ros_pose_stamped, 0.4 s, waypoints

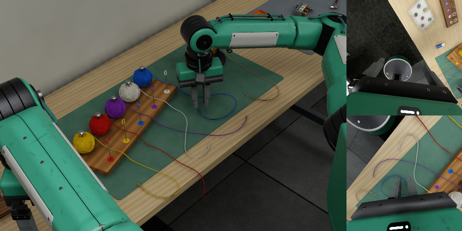R 384 -547 881, -1 1 -100, 98 19 0, 17. L 649 -17 1111, 0 0 -100, 0 -100 0, 110. Camera 395 514 1763, 4 -75 -66, -100 -1 -5
right_pose: {position: {x: 0.3844, y: -0.5472, z: 0.8811}, orientation: {x: -0.638, y: -0.770, z: -0.001, w: 0.005}}
right_gripper: {position: 0.0174}
left_pose: {position: {x: 0.6489, y: -0.0169, z: 1.1106}, orientation: {x: -1.000, y: 0.000, z: 0.001, w: 0.001}}
left_gripper: {position: 0.1100}

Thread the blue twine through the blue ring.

right_pose: {position: {x: 0.3767, y: -0.5713, z: 0.8391}, orientation: {x: -0.411, y: -0.912, z: 0.002, w: 0.004}}
left_pose: {position: {x: 0.6489, y: -0.0166, z: 1.1105}, orientation: {x: -1.000, y: 0.000, z: 0.001, w: 0.001}}
